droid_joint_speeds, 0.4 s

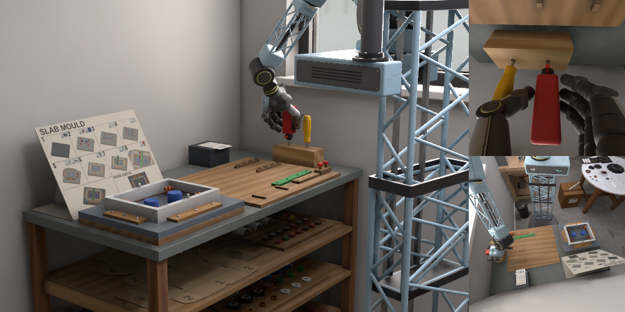R joints 34 71 28 87 -99 55 46, 790 -354 1018, 12 -62 -78, 98 18 1, 47, tips 0 -36 175, 30 33 178, 0 34 178, -30 32 178. Torso joints 826. Base. Camera -1216 1608 1543, 75 -63 -23, -64 -76 -1

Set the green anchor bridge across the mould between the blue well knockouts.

[0.00, -0.02, 0.02, 0.03, 0.01, 0.02, 0.00, 0.66, 0.000, 0.003, -0.001, 0.000, -0.002, 0.000, 0.000, 0.000, 0.000, 0.000, -0.002, 0.000, 0.000, 0.000, 0.000, 0.000]
